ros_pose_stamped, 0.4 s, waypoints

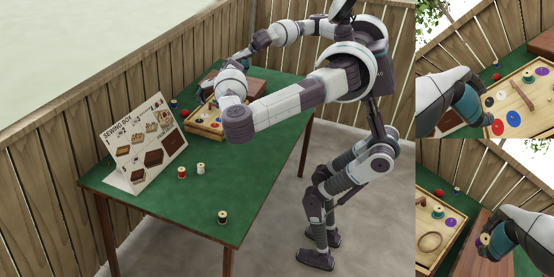R 667 -181 166, -1 0 -100, 100 -1 -1, 24, tips 22 34 153, 30 81 155, 6 76 154. L 670 171 164, 1 0 -100, -100 0 -1, 58, tips 21 -19 154, 30 -97 155, 6 -97 155. Base. Camera -83 1699 1158, 37 -73 -58, -89 -45 1
right_pose: {position: {x: 0.6666, y: -0.1814, z: 0.1662}, orientation: {x: -0.711, y: -0.703, z: 0.006, w: 0.003}}
right_gripper: {position: 0.0236}
right_thumb: {thumb_x: 0.0217, thumb_y: 0.0343, thumb_z: 0.1530}
right_index: {index_x: 0.0305, index_y: 0.0806, index_z: 0.1546}
right_middle: {middle_x: 0.0060, middle_y: 0.0760, middle_z: 0.1541}
left_pose: {position: {x: 0.6703, y: 0.1714, z: 0.1636}, orientation: {x: -0.709, y: 0.705, z: -0.004, w: 0.001}}
left_gripper: {position: 0.0579}
left_thumb: {thumb_x: 0.0213, thumb_y: -0.0188, thumb_z: 0.1536}
left_index: {index_x: 0.0302, index_y: -0.0972, index_z: 0.1549}
left_middle: {middle_x: 0.0059, middle_y: -0.0970, middle_z: 0.1546}
base: {forward: 0.0000, left: 0.0000, turn_left: 0.000}

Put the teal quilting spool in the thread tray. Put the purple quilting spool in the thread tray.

right_pose: {position: {x: 0.7020, y: -0.1057, z: 0.1565}, orientation: {x: -0.711, y: -0.703, z: 0.003, w: -0.002}}
right_gripper: {position: 0.0084}
right_thumb: {thumb_x: 0.0230, thumb_y: 0.0425, thumb_z: 0.1512}
right_index: {index_x: 0.0300, index_y: 0.0727, index_z: 0.1526}
right_middle: {middle_x: 0.0061, middle_y: 0.0755, middle_z: 0.1534}
left_pose: {position: {x: 0.6169, y: 0.3150, z: 0.1546}, orientation: {x: -0.709, y: 0.705, z: -0.003, w: 0.000}}
left_gripper: {position: 0.0582}
left_thumb: {thumb_x: 0.0215, thumb_y: -0.0185, thumb_z: 0.1536}
left_index: {index_x: 0.0301, index_y: -0.0973, index_z: 0.1548}
left_middle: {middle_x: 0.0059, middle_y: -0.0971, middle_z: 0.1545}
base: {forward: -0.0002, left: 0.0001, turn_left: 0.000}
